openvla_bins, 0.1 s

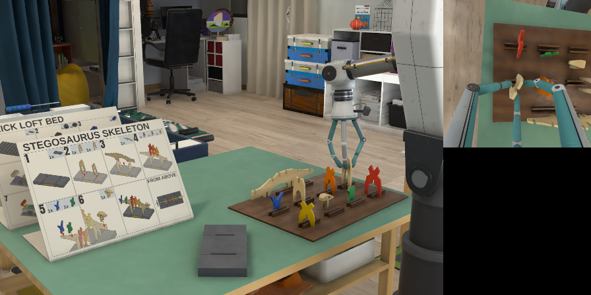R 396 54 1767, 6 99 11, -97 8 -23, 28, tips 0 -20 199, 18 10 200, -18 10 200. Base. Camera 1377, -1 -96 -27

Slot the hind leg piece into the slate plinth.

128 128 128 128 128 128 39 128 129 128 127 128 128 129 128 128 128 128 128
